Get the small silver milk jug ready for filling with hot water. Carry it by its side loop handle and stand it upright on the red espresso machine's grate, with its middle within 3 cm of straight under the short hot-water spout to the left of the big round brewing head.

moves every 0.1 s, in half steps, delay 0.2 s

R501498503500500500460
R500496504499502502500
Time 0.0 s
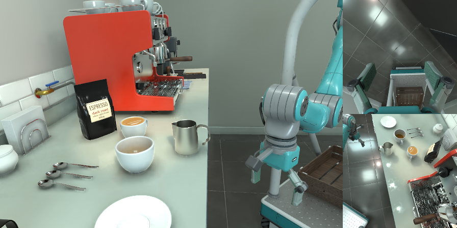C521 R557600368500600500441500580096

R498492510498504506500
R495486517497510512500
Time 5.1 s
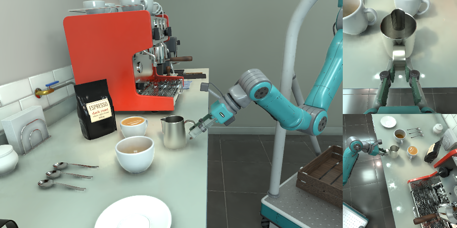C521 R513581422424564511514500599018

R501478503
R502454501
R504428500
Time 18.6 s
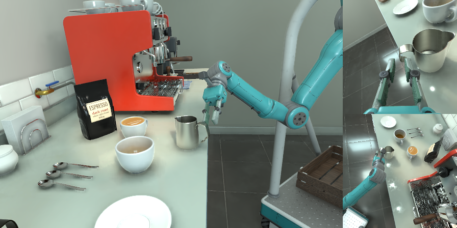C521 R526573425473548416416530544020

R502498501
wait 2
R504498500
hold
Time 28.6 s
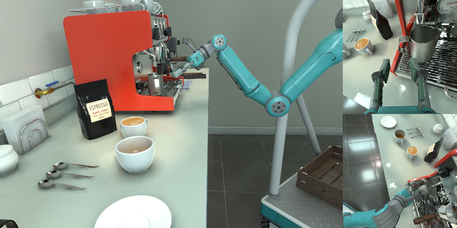C521 R500549506417549473480519596042

hold
hold
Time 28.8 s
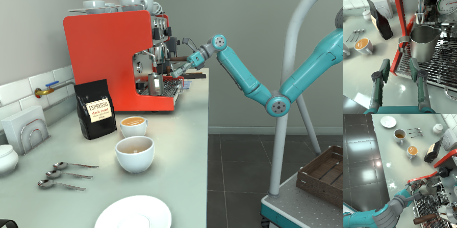C521 R500549506417549473480519596042

hold
hold
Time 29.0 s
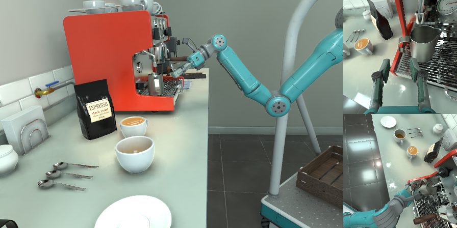C521 R500549506417549473480519596042

done
